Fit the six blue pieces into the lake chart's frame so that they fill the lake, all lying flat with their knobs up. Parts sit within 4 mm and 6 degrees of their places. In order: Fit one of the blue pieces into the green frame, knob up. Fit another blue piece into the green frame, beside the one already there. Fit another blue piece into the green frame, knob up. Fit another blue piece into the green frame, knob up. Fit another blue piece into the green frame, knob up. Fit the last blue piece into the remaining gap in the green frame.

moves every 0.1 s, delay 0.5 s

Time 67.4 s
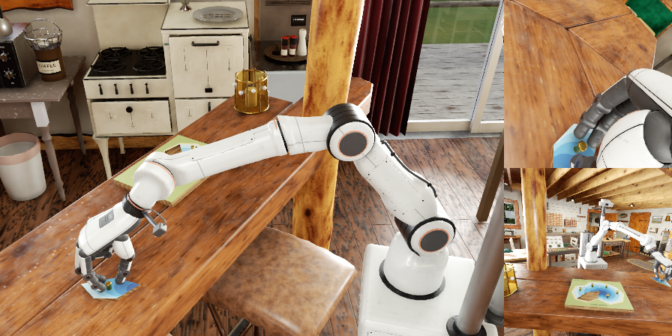C533 R419709459497600500407497465020t521546677i534587678m508587677r486557594l470555584e552626485

hold
hold
R501502501
R501505500499501500500t500503500i500496500m501498501
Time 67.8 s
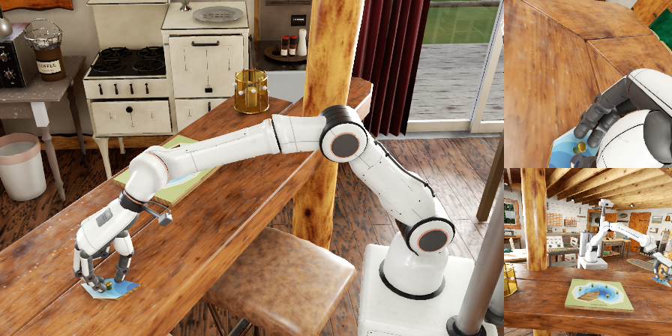C533 R419709459497600499411497454020t521546677i534587678m508587677r486557594l470555584e550628487

R501506500t500505500i500494500m501496501
R501504501i499494500m500496500
Rt500505500i499494500m500494500
Rt500505500i500494500m500494500
Rt500505500i500499500m500499500
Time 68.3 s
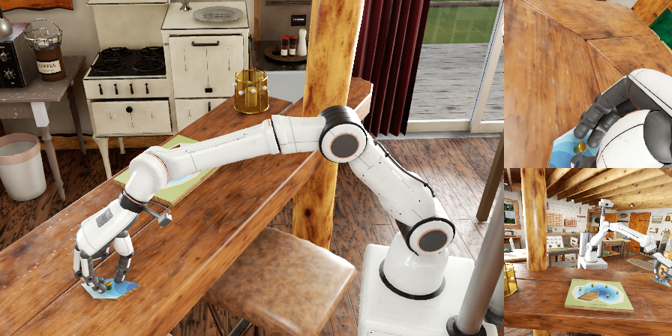C533 R419710459497600499411497454020t521546677i534587678m508587677r486557594l470555584e550628487

Rt500506500i500500499m500501499
Rt500502499i499496499m500497499
Rt500505498i499493498m500494498r500500499l500500499
Rt501509496i498490497m499491497r500500496l501501496
